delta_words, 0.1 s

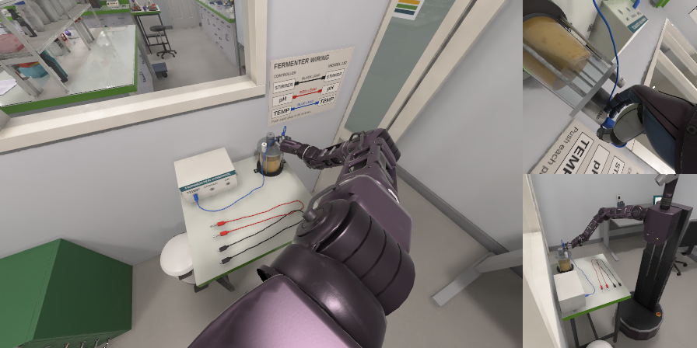R 97 508 623, -19 4 98, -98 1 -19, 25, tips 13 20 104, 20 58 106, 5 58 105, -9 34 55, -18 33 50. Base. Head -48 51. Camera 704, 0 77 63, 100 0 0

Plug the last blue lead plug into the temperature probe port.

R right 0 open 1t500500500i501502500m500500500r500500500l501500499 B500500500 E501500
